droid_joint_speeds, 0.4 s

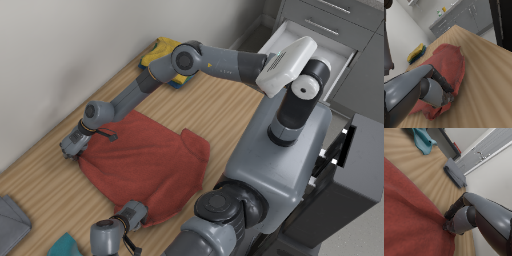R joints 91 12 -132 56 28 10 75, 657 130 799, 23 0 -97, 30 95 7, 0, tips 15 38 124, 24 52 125, 6 51 127, -13 47 121. L joints 69 98 -121 123 -33 26 69, 324 221 808, 0 -6 -100, -7 100 -6, 0, tips 16 -38 124, 24 -52 125, 6 -49 124, -13 -47 121. Torso joints 635. Base. Camera 60 453 1864, 23 -50 -83, -88 -48 4

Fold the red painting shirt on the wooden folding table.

[0.02, 0.14, 0.14, 0.14, -0.06, -0.03, -0.06, 1.00, 0.000, 0.000, 0.000, 0.000, 0.000, 0.000, 0.000, 0.000, 0.000, 0.000, 0.000, 0.000, 0.32, -0.04, -0.05, -0.04, -0.37, 0.31, 0.62, 1.00, 0.000, 0.000, 0.000, 0.000, 0.000, 0.000, 0.000, 0.000, 0.000, 0.000, 0.000, 0.000, 0.000, 0.000, 0.000, 0.000]
